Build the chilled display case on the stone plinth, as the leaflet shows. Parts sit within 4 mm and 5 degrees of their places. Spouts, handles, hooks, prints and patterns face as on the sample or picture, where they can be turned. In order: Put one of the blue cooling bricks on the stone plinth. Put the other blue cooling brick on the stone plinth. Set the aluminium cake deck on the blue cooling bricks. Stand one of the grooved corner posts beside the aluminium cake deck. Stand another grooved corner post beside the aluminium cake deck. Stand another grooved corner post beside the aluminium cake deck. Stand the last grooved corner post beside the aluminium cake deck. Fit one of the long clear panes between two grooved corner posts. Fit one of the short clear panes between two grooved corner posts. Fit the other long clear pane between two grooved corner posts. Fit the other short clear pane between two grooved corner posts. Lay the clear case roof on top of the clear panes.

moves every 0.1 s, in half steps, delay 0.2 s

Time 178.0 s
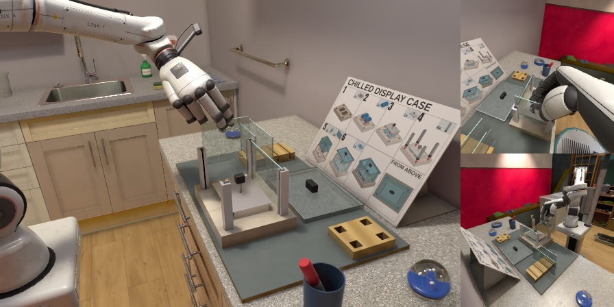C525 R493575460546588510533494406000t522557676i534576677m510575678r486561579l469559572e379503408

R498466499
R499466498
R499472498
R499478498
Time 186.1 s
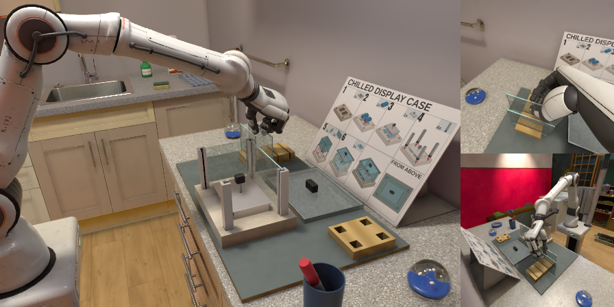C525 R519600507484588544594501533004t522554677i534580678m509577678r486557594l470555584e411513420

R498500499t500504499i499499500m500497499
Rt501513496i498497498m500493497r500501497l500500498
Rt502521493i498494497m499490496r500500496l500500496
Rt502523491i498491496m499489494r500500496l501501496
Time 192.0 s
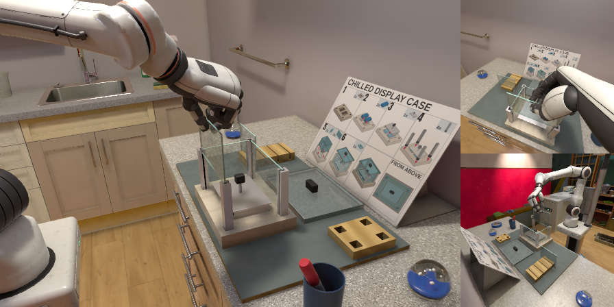C525 R486566430488589545593495535000t522557676i534576677m509575678r486561579l469560572e363503402

R502560499
R499572498
R499570498
R499564498
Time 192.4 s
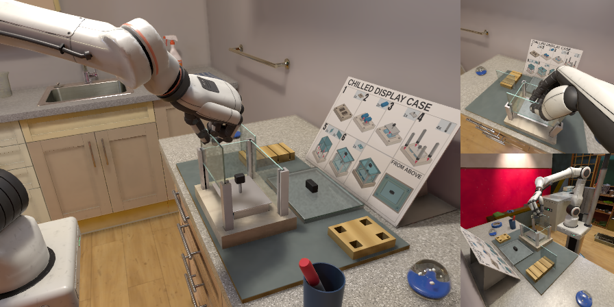C525 R486575431488589545593495535000t522557676i534576677m509575678r486561579l469560572e364503402

R499556498
R500540500
R500522500
R498508499
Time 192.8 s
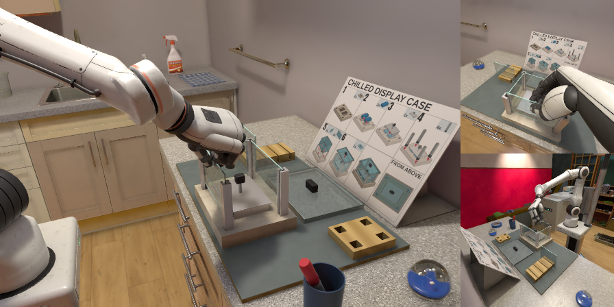C525 R486589430488588545593495535000t522557676i534576677m509575678r486561579l469560572e368502401

R498502499
hold
hold
R500498500t500511497i499496499m499494498
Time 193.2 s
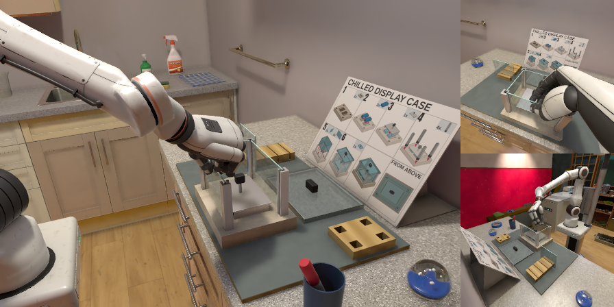C525 R486593430488588545593495535000t522557676i534576677m509575678r486561579l469560572e369502401

Rt500499500i500499500m500499500
Ri500501500m500501500
R498496501t500499499i500502499m500502499
R498486501t500499499i500503499m500502499
R500472500t500498500i500503500m500503500
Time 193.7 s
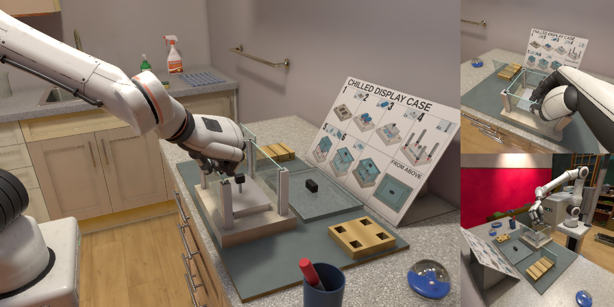C525 R486592431488589545593495535000t522554677i534577678m509576678r486561579l469560572e369502401

R501452502t500495500i500505501m500507500r500497504l501498504
R503438512r500496505l500498504
R511446538t500497500r500498509l501497508
R519468565501500502500i500501500r500499506l500499505
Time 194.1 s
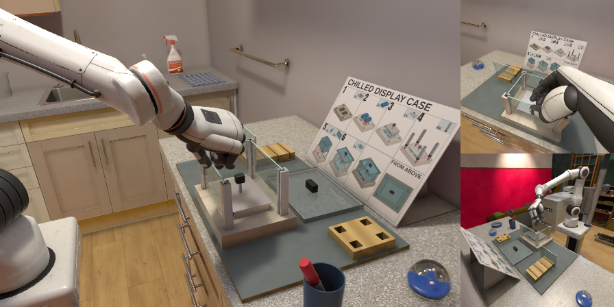C525 R486588431488589545594495535005t522553676i534580677m509579678r486561580l469559572e367502401

R528492586501502502500l501499503
R530508595501502502500r500500503l501500502
R531516599501502502500r500500503l501500502
R531516597r500500503l500500502
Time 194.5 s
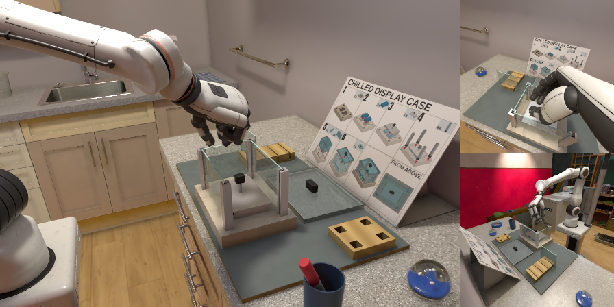C525 R489579441488589545594496535013t522549676i534583678m509584678r486558589l469556580e368502401

R531516597500502500500r500500503l500500503
R531516599
R531514599502502499500
R531514597502504501500l501499501
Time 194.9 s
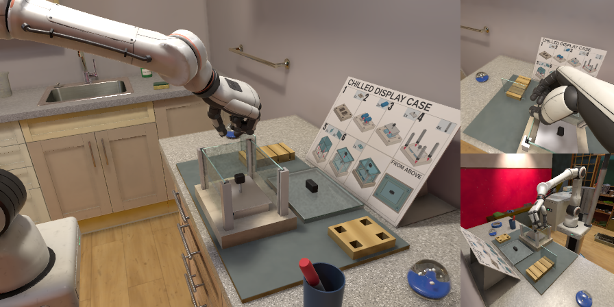C525 R497583465486589543594498534014t522549676i534584678m509584678r486557593l469556583e379502402

R533514597
R532514595502502499500
R529512590502502499500
R525512576
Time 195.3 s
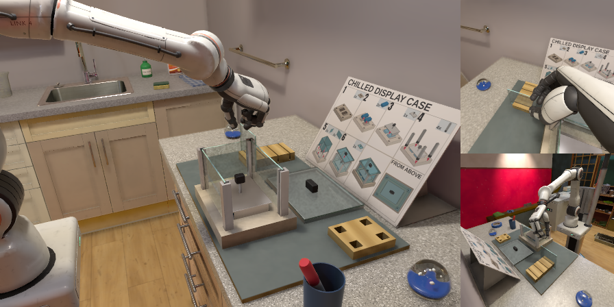C525 R504586484484589543594500533014t522549676i534584678m509584678r486557594l470555585e391504408

R515514544502502499500
R507516517
R501510502
hold
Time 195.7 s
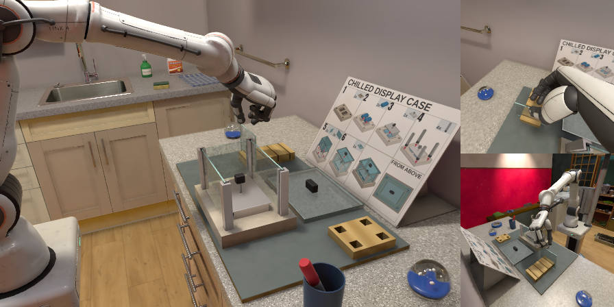C525 R510589503484589543594501533014t522549676i534584678m509584678r486557594l470555585e400508415

hold
hold
hold
hold
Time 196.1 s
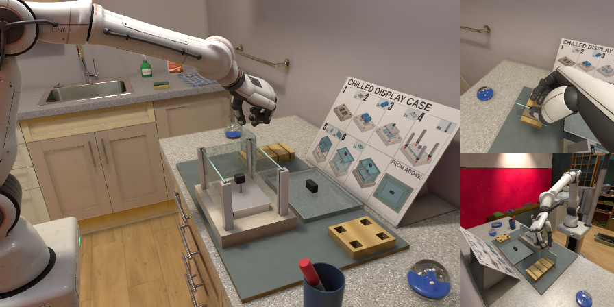C525 R510591504484588544595500532014t522549676i534584678m509584678r486557594l470555585e401508415

R498498494
hold
hold
hold
R496506501
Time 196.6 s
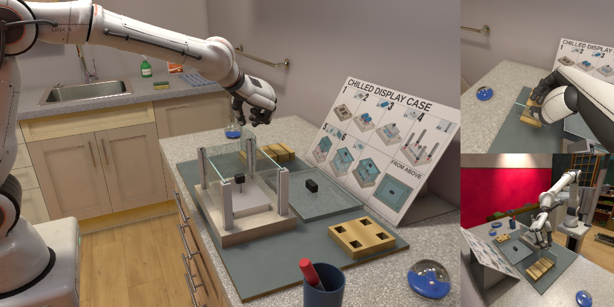C525 R510591503485588544595500532014t522549676i534584678m509584678r486557594l470555585e401508415

R492516502
R492530502
R496536499t499502500i500498500m500498500
R498532499t499504500i500496500m500496500
R499522498i500496500m500496500
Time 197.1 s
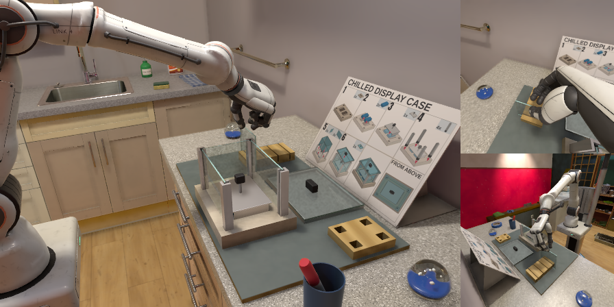C525 R509595504485589544595500532014t522549676i534584678m509584678r486557594l470555585e401508415

Rt500504500i500495500m500495500
R497502497t500503500i500495500m500495500
Rt500503500i500495500m500495500
Rt500501500i499496500m500496500
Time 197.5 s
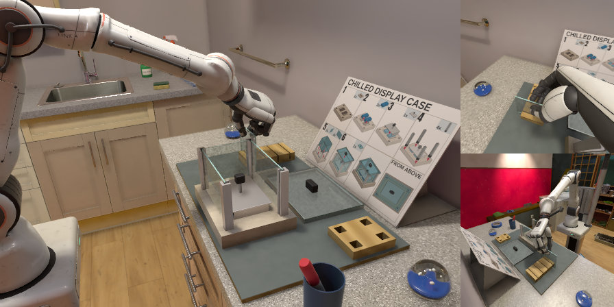C525 R509600504484588544595501532005t521553676i534579678m509579678r486557594l470555585e403509416

R499498498t501507498i499497499m500498499r500500498l500501498
Rt502516494i498494497m499495496r500500496l501500496
R498496499t503522492i498492496m499492495r500500496l501501496
R498484499t502520492r500500496l501501496
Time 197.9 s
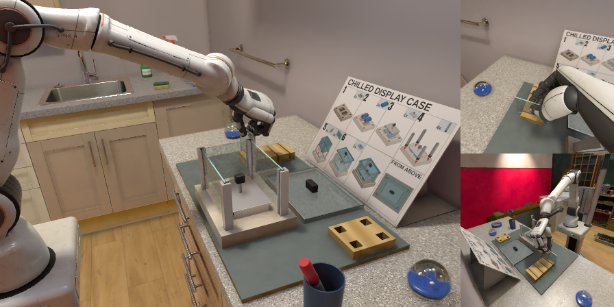C525 R509600504485588544595500532000t521554677i534575678m509575678r486557593l470555584e403509416

R499466498t502520493i497490496m499490496r500500496l501501496
R500440494r500500496
R502420485500504500500r500501496l500501497
R511418461500516500500r500501496l500501497
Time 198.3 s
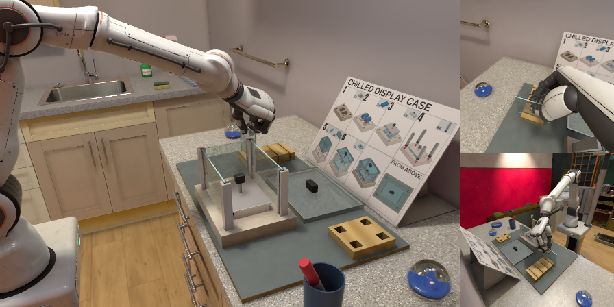C525 R509597504485588544595500532000t521557676i534575678m509576677r486557588l470557579e402509416

R523424437500528500500
R527438423500534500500r499501496l500501497
R528444419498538501500
R526450417498538501500
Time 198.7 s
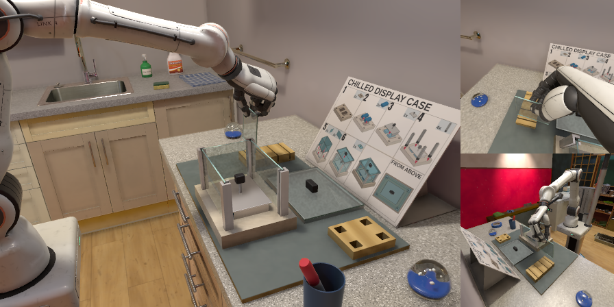C525 R513581496490588546598500521000t521557676i533575678m508575678r486558583l470558575e395506412

R522452420498538499500r500502499l500501499
R516456420498538499500
R511456424498538499500
R503460424498538501500
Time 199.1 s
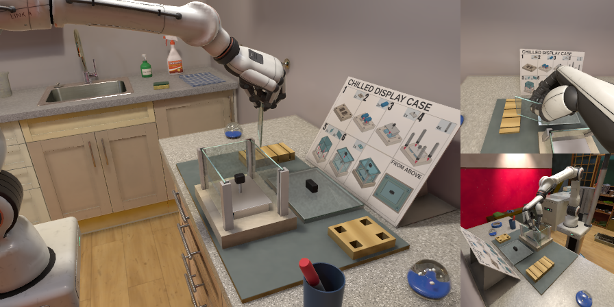C525 R519569479504588547600500492000t521557676i533575678m508575678r486559580l469559573e388504407

R497464426498538501500
R491468428498538501500
R487470429498538501500
R482474432496538501500
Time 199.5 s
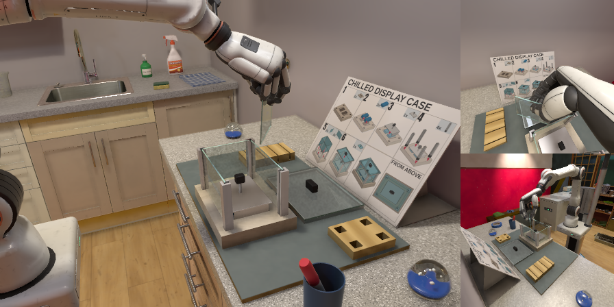C525 R521560463517588544593500464000t521557676i533576678m508575678r486560580l469560572e381503404

R478474432496538501500
R476474432498538501500
R474476433498540501500
R475478437496538501500
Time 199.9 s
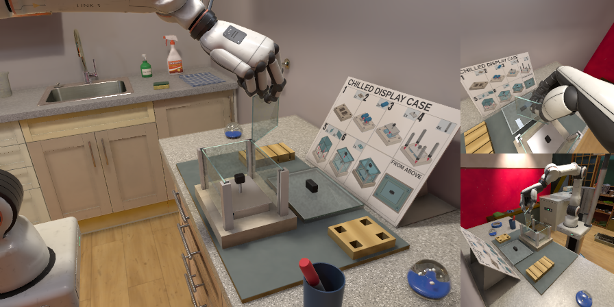C525 R519554447529588537579499439000t521557676i533576678m508575678r486560580l469560572e374502401

R474480435496538501500
R474482435499538502500t501519493m500490495r499501499
R475490437499538502500
R477510438499536502500
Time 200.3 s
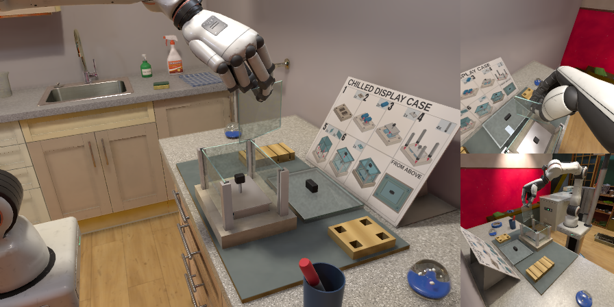C525 R514548432540588527558498419000t521557676i533576678m508575678r486560580l469560572e370502400

R479532444498534501500
R486554458498524501500
R491566476499514502500
R497558488499508502500
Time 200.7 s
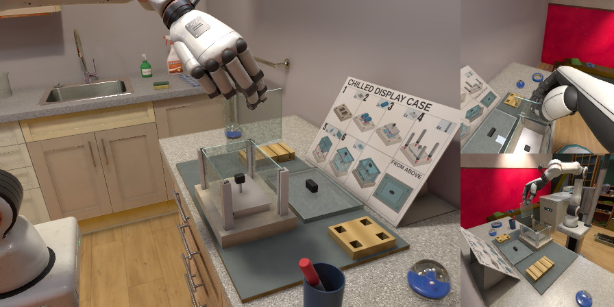C525 R509550418546588516534499406000t521557676i533575678m509575678r485561580l469560572e368502399

R499538496
R498518501
hold
hold
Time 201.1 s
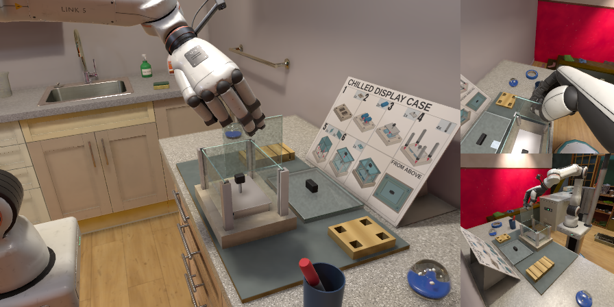C525 R509561414546588512528499404000t521557676i533575678m509575678r485561580l469560572e369502399

hold
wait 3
R498500501
hold
hold
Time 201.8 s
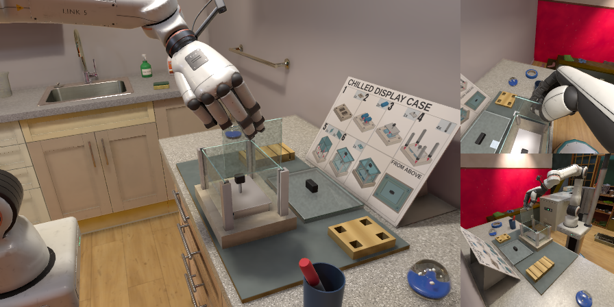C525 R508562414546588512527498404000t521557676i533575678m509575678r485561580l469560572e369502399

hold
R500498500498498501500
R500500500494496500500
R500504500491496498500
R500506500493496498500
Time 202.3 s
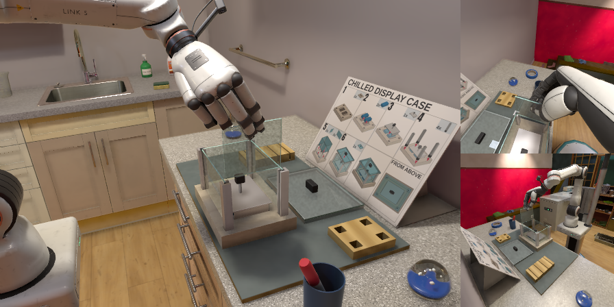C525 R508562415546588511528497404000t521557676i533575678m509575678r485561580l469560572e369502399

R500508500
R499508498
R499510498499500498500
R499508498
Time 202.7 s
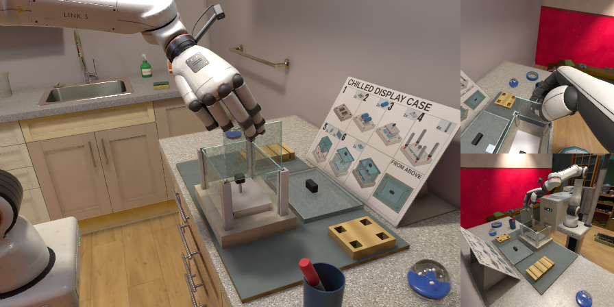C525 R509564415546588508531493405000t521557676i533575678m509575678r485561580l469560572e369502399

R500506500
hold
hold
R498498499t501518493i499491496m499490494
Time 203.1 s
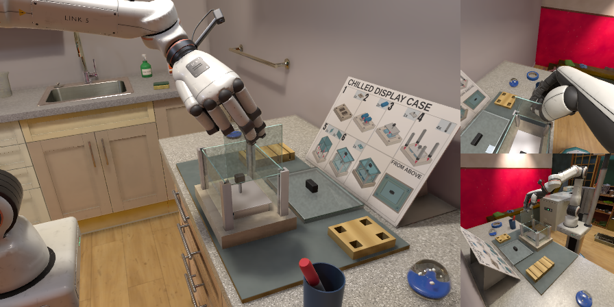C525 R509566415547588508531493405000t521557676i533575678m509575678r485561580l469560572e369502399

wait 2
R499510498
R499524498
R499544498
R499560498
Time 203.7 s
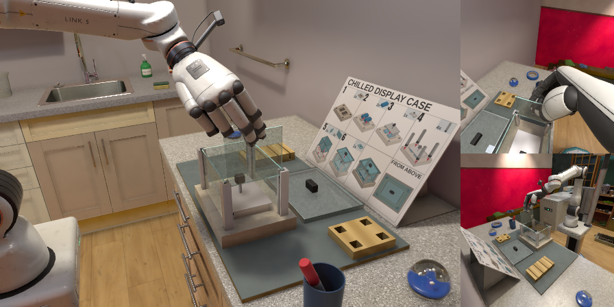C525 R509567415547588508531493405000t521557676i534575677m509575677r485561580l469560572e369502399

R499572498
R500568500
R498564499
R499556498
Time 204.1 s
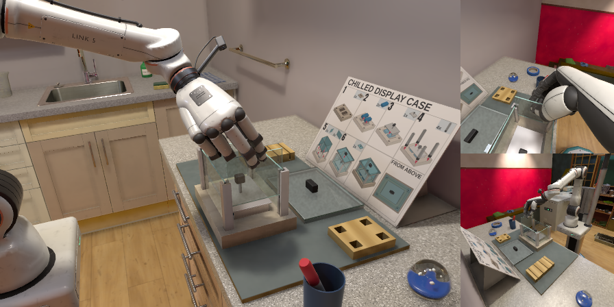C525 R509581415547588508531493405000t521557676i534575677m509575677r485561580l469560572e371502400

R499538498
R498522499
R498508499
hold
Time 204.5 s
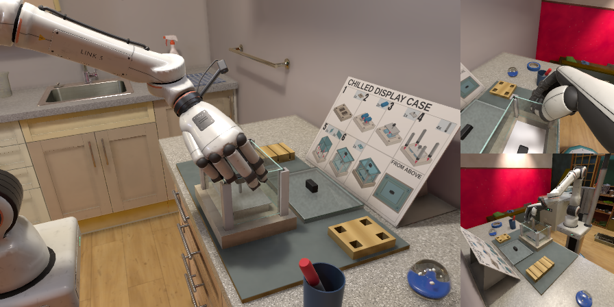C525 R509592415547588508531493405000t521557676i534575677m509575677r485561580l469560572e375502402

hold
Rt500509497i499496499m500495498
R500498500t500501500i500499500m500499500
Rt500499500i500501500m500501500
R499496498t500499500i500502500m500502500
R499486498t500498499i500502499m500502499
R500470500t500498500i500503500m500503500
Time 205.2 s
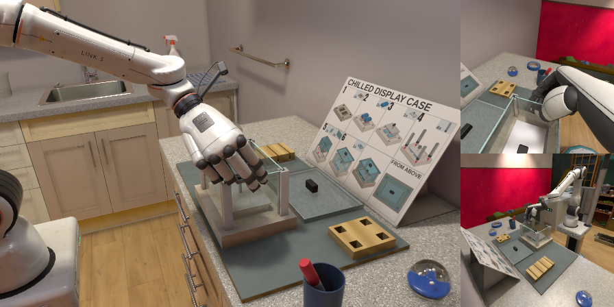C525 R509592415547588508531493405000t521555676i534576678m509576678r485561580l469560572e376502402

R501448502498496501500t500495500i500505500m500505500r500498505l501497503
R506436505499492502500r500498506l501497504
R517446516497482503500t500491500i500509500m500509500r500499504l501498508
R530464524495472504500t500492501i499509501m500509501r500499508l501499506
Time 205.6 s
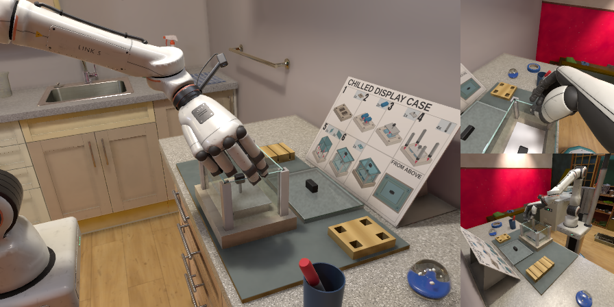C525 R509586415547588508532492405007t521552676i534580678m509580677r485560581l469559573e373502401

R536486529493466506500l501499503
R536500529495464506500i500503500r500499506l500500502
R536508531495462504500t501499500m500501500l500500502
R536510531495464504500r500500502
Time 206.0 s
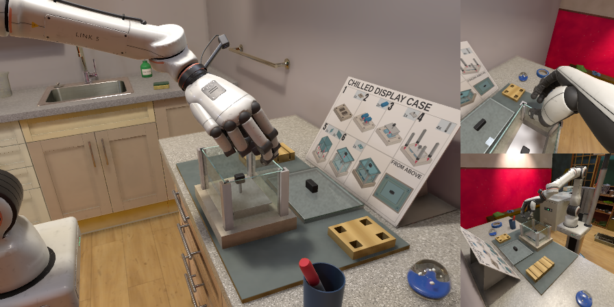C525 R514578419542590512546491412025t521544676i534590678m509590678r486558589l469556581e374502401

R536512531495464504500l501500502
R536514531495464504500l501500502
R534518532495464504500
R534520530495464504500
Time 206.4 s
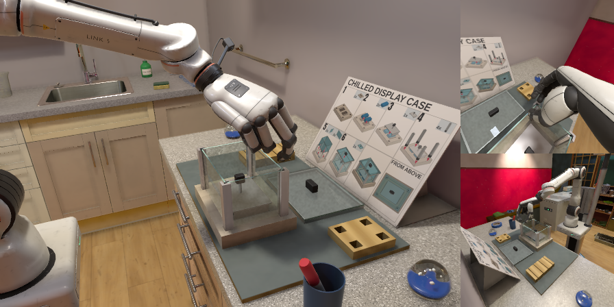C525 R522581427532593519571490431028t521542677i534591678m509591678r486558593l469556583e379502403

R534522530497464503500
R536526529497464503500
R533530528495464504500
R533530528495464504500
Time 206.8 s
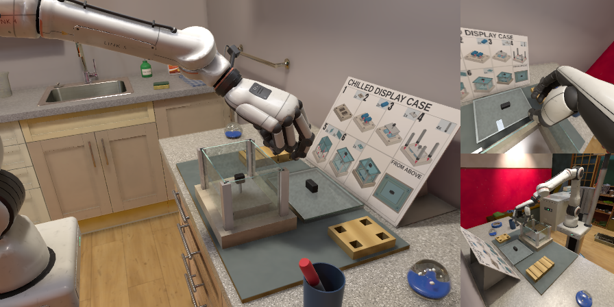C525 R529584434524595522586490450028t521542677i534591678m509591678r486558594l470556584e387503405

R533532526497466503500
R533538528497464503500
R531538528495464504500
R531538526495466504500
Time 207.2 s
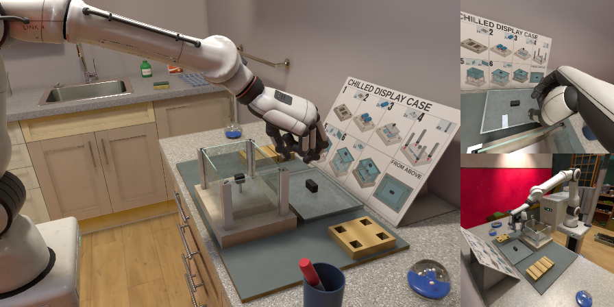C525 R537592441512597523597493479028t522542677i534591678m509591678r486558594l470556584e398506406

R531538528497464503500
R532538530497464505500
R531538528497464505500
R529538527497466503500
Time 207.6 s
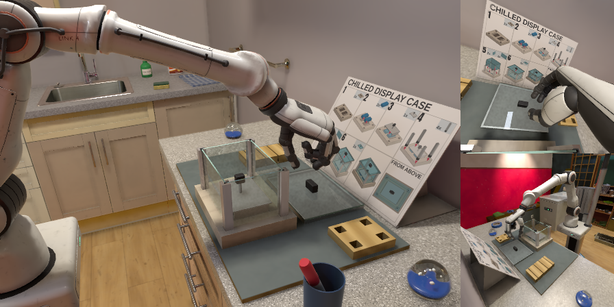C525 R544601447503598520600496506028t522542677i534591678m509591678r486558594l470556584e411511408

R518534518498478501500
R507528508500492500500
R499516502502498499500
hold
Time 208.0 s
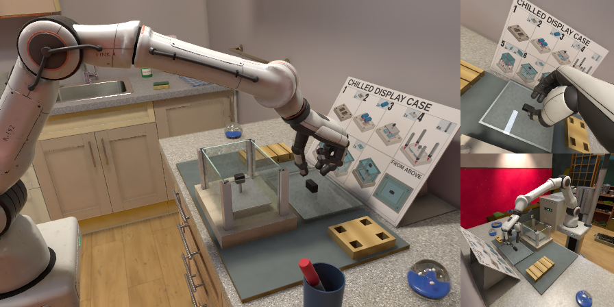C525 R549609452495599516596500529028t522542677i534591678m509591678r486558594l470556584e423519410

hold
hold
R498506501
R497514503
